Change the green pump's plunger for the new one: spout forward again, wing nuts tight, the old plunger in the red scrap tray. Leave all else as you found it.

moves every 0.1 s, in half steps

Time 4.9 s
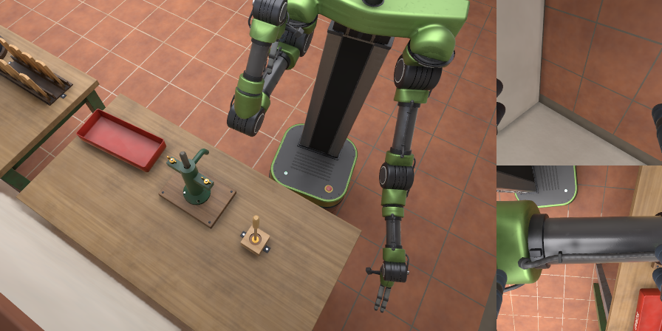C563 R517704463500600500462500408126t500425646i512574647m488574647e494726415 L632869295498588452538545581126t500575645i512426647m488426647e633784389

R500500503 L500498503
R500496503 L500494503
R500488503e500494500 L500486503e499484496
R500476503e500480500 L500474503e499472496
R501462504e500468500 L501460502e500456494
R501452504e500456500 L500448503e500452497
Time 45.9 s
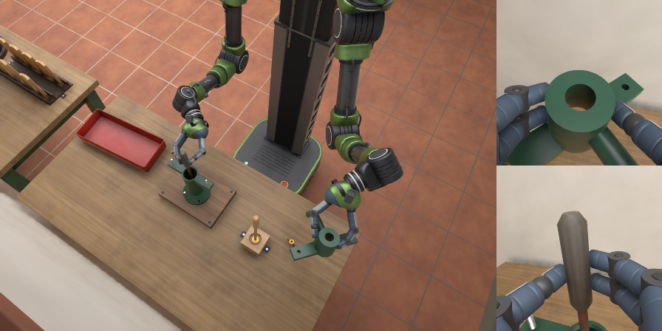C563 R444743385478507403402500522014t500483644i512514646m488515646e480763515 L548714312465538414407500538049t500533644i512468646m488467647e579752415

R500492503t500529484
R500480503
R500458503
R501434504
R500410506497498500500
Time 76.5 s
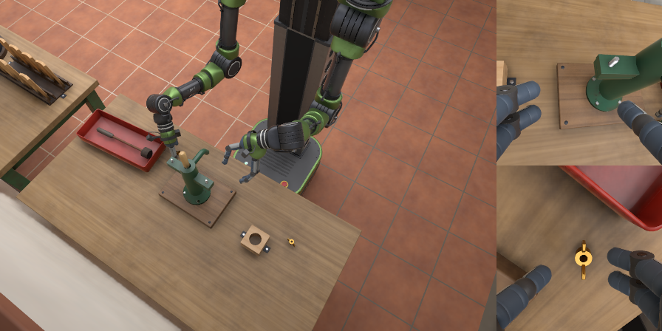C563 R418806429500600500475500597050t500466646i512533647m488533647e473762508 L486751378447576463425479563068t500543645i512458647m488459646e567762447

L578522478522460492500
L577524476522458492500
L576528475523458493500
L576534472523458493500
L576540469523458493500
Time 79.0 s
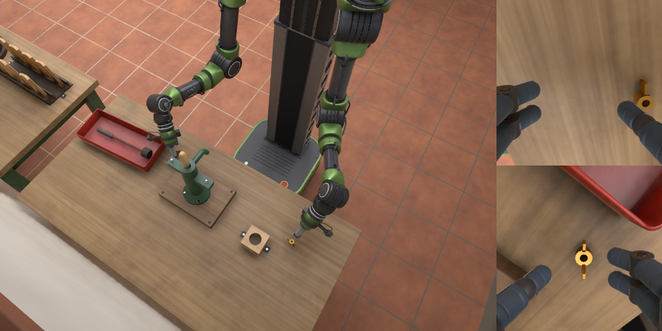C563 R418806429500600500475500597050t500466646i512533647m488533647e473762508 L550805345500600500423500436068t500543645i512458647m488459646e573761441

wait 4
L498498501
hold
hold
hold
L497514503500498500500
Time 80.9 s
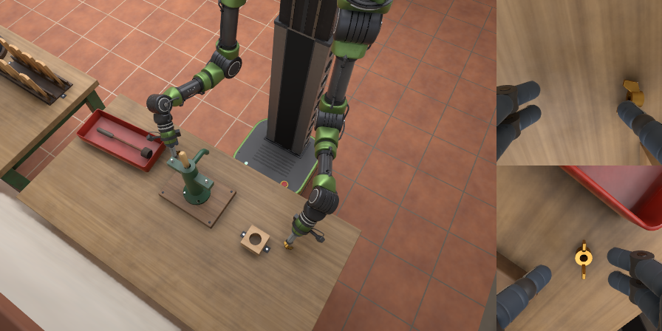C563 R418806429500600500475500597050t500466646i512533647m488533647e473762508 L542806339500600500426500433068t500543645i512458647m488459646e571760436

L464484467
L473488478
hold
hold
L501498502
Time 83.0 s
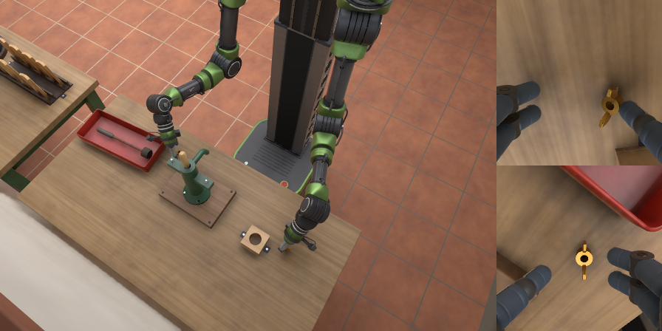C563 R418806429500600500475500597050t500466646i512533647m488533647e472762508 L535811334500600500426500433069t500544646i512458647m488459646e568758430

L491510492t500498500
L492510494
L492508494
L489500491
L483490486
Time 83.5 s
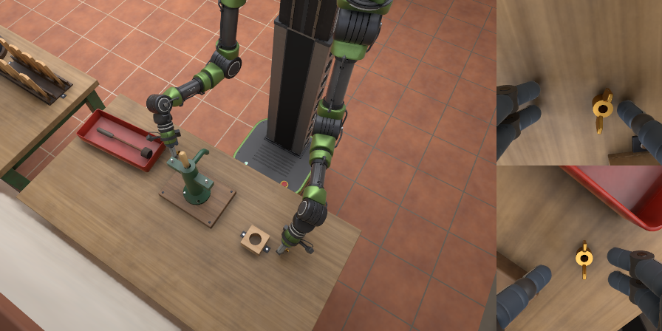C563 R418806429500600500475500597050t500466646i512533647m488533647e473762508 L533812332500600501426500432068t500543646i512458647m488459646e567758428

L477478480
L473472478
L476470478500502500500
L479472481
L487480488
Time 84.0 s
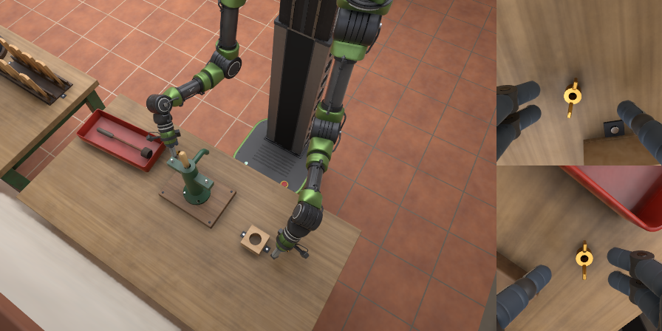C563 R418806429500600500475500597050t500466646i512533647m488533647e473762508 L528807327500600501426500433068t500543646i512458647m488459646e565755422

L493488495
hold
hold
R500506503500506500500t500505500i500495500m500496500 L502504506498506501500t500496500i500504500m500504500
R498514504500512500500m500495500 L504512507498514501500t500495500i500505500m500505500
R498524504500516500500t500506500i500494500m500495500 L506522510497518500500t500495500i500505500m500505500
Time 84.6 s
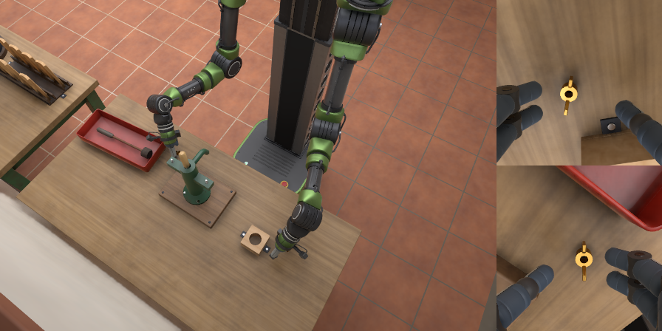C563 R417807429500600500478500598044t500469646i512530647m488531647e473762509 L528807327500600500424500436063t500540646i512460647m488461646e565755422

R500528503501514502500t500506500i500494500m500495500 L508526509497518500500t500495500i500505500m500505500
R500528503501510502500t500506500i500494500m500495500 L506528508500512500500t500495500i500505500m500505500
R501524502t500506500i500494500m500495500 L504526505t500495500i500505500m500505500
R501518502t500506500i500494500m500495500 L503518503500502500500t500495500i500505500m500505500
R501508502t500506500i500494500m500495500 Lt500494500i500505500m500505500
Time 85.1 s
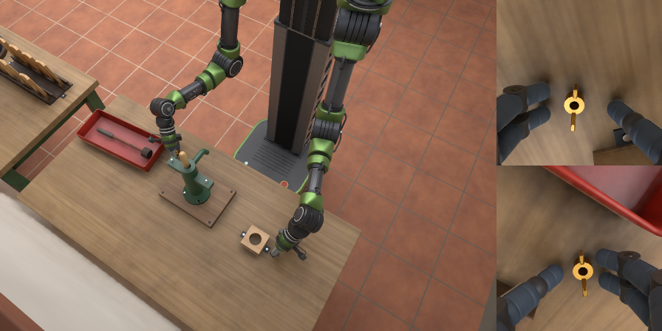C563 R417813430500600501485499599027t500478646i512521647m488523647e474762510 L529813328500600500418500442049t500533646i512467647m488468646e565755422

Rt500506500i500494500m500495500 Lt500494500i500505500m500505500
Rt500506500i500494500m500495500 Lt500494500i500505500m500505500
Rt500506500i500494500m500495500 Lt500494500i500505500m500505500
Rt500506500i500494500m500495500 Lt500494500i500505500m500505500
Rt500506500i500494500m500495500 Lt500494500i500505500m500505500
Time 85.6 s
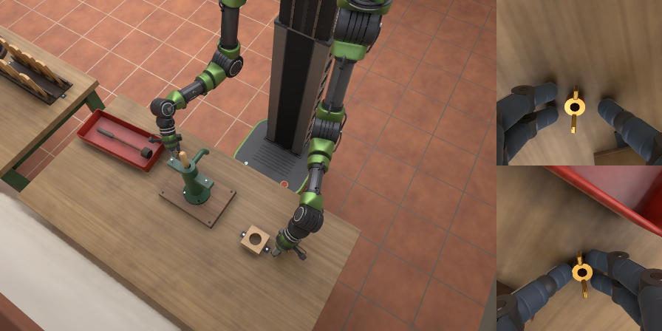C563 R417813430500600500485500599012t500486646i512514647m488516647e474762510 L529813328500600499418499442034t500525646i512474647m488475646e565755422

Rt500501499i500499499m500495500 Lt500494500i500505500m500505500
Rt500504498i500496498m500498499 Lt500494500i500505500m500505500
Rt500510495i500492496m500494497 Lt500494500i500505500m500504500
Rt500516493i500488496m500490496 Lt500494500i500505500m500504500
Rt500517492i500487495m500488495 Lt500494500i500505500m500504500
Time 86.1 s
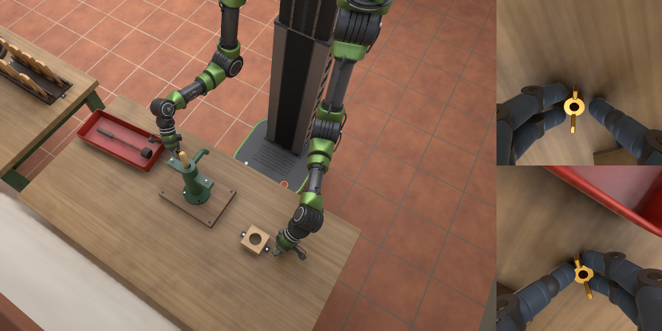C563 R417813430500600501485499599006t500489645i512510646m488514646e474763510 L529813328500600499418499442018t500516646i512481647m488482646e565755422

Rt500515493 Lt500494500i500505500m500504501
Ri500490496m500487495 Lt500494500i500505500m500505501
Rt500514494 Li500506500m500505500
Lt500497499i500502499m500502499
Lt500491496i500506497m500506497
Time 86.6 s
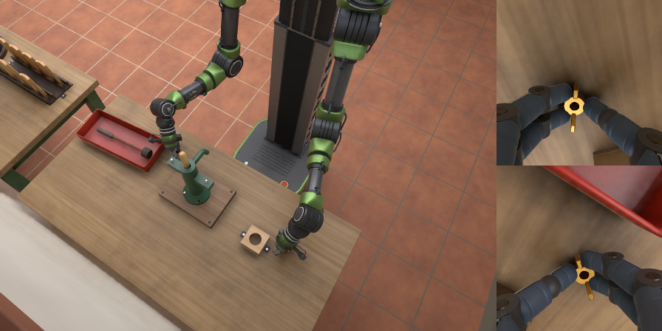C563 R417813430500600501485499599005t500490644i512509646m488514646e474762510 L529813328500600499418499442010t500512647i512485648m488485648e565755422

Lt500486493i500510496m500510496
Lt500483491i500513495m500513495
R501496502 L501496502i500513495
R501486502 L500482503t500485493
R500470500 L498460504i500514494m500512495
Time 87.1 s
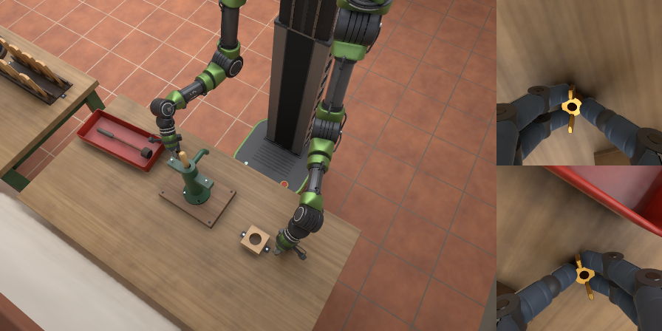C563 R417813430500600501485499599005t500490644i512509646m488514646e474763510 L529813328500600500418500442006t500509644i512485647m488487647e565755422

R498446491500498500500 L492426512
R496426483500496500500 L484400524
R494408474500494500500 L469388537500506500500
R494398468503492500500 L452388549502512499500
R492390462503492500500 L434396559503520497500
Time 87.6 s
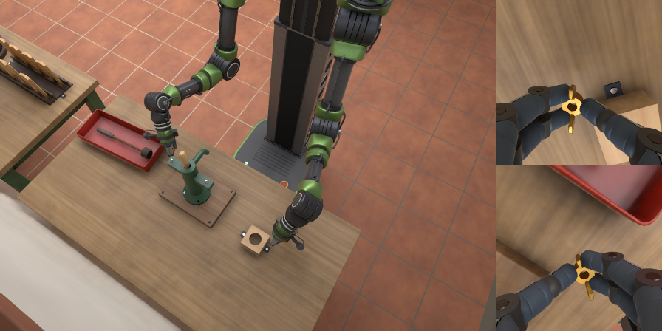C563 R416797426499600501482499598005t500490644i512509646m488514646e470762505 L524793333500600499417499445006t500509645i512485647m488487646e564756424

R492388460503492500500 L420406563503528497500
R492388460503492500500 L410414567503532497500
R493388461503492500500m500486494 L408416568503534497500
R492388462503492500500 L408416568502534496500
R494390463503492500500 L408418568502534496500
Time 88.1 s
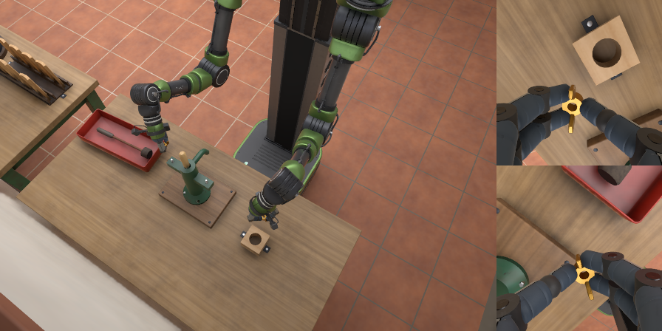C563 R414773417499600503476497597005t500490645i512509646m488514646e460757491 L505774348502600500406502465006t500509645i512485647m488487646e557754423

R496396461503492500500 L405418568502534499500
R502404459503492500500 L407418569502532499500
R514424454 L405420568502532499500
R528442450500494500500 L401426566503530497500
R547466441 L392444561503524497500
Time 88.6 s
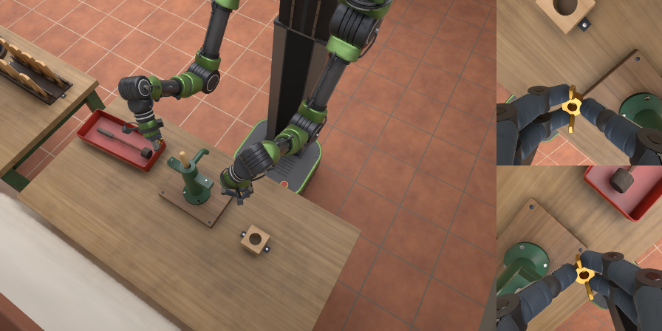C563 R415754407499600505471495596005t500490645i512509646m488514646e452749478 L485757362505600500401505489006t500509645i512485647m488487646e544749420

R559482434500498500500 L383462557502516499500
R563496435 L384482549t500487494
R557500444 L396494541
R540508461 L424508528
R526514478 L453514519
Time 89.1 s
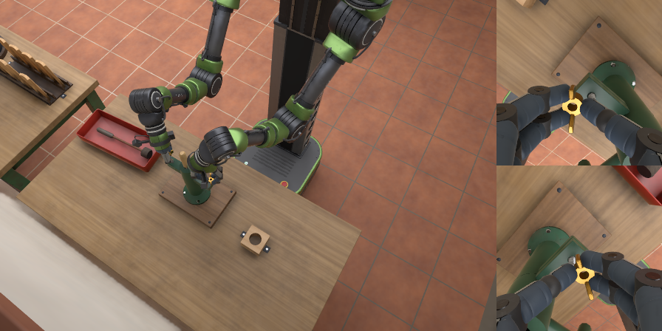C563 R427753394499600505470494595005t500490645i512509646m488514646e456746470 L461753372506600500400506496006t500509645i512485646m488487646e531743420

R513514491 L479514510
hold
R503502500
hold
hold
hold
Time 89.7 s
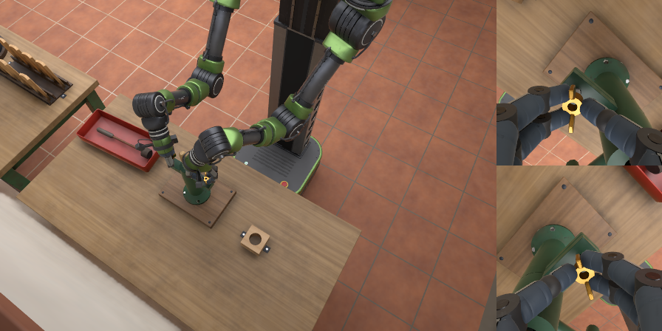C563 R428755392499600505470495595005t500490645i512509646m488514646e457746470 L458755373505600500400505496006t500509645i512485646m488487646e530743421

Rt500513494m500485493
hold
L504498502
hold
hold
hold
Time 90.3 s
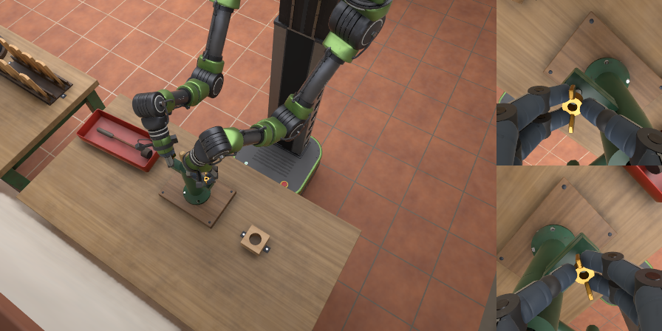C563 R428755392499600505470495595005t500490645i512509646m488514646e457746470 L459755373505600500400505496006t500509645i512485646m488487646e530743421

L500500503
R501500504 L498500504
R501504504 L498502504
R500508503 L500502503t500487495i500515494m500512495
R501510502 L501504502
